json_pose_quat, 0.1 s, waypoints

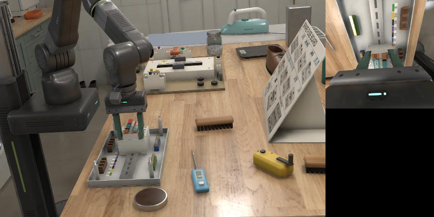R 409 -450 932, 0 0 -100, -100 0 0, 51. Base. Camera 651 -1546 1460, -12 92 -38, 99 9 -10
{"arm": {"position": [0.409, -0.450, 0.932], "rotation": [0.001, -0.707, 0.707, 0.001], "gripper": 0.051}, "base": [0.000, 0.000, 0.000]}

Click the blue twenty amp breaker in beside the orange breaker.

{"arm": {"position": [0.408, -0.440, 0.962], "rotation": [0.002, -0.707, 0.707, -0.001]}, "base": [0.001, 0.001, -0.001]}
